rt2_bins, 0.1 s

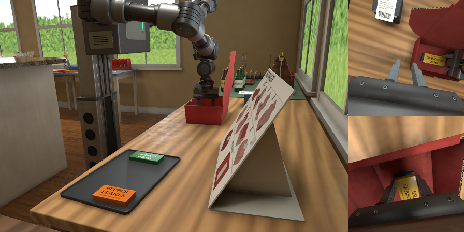R 479 -29 835, 0 0 -100, -100 3 0, 51. L 448 199 1009, 34 -1 -94, -3 -100 0, 30. Base. Camera 686 -1198 1146, -29 92 -26, 96 29 -3

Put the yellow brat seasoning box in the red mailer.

0 128 128 128 128 128 128 98 128 128 128 128 128 128 185 128 128 128
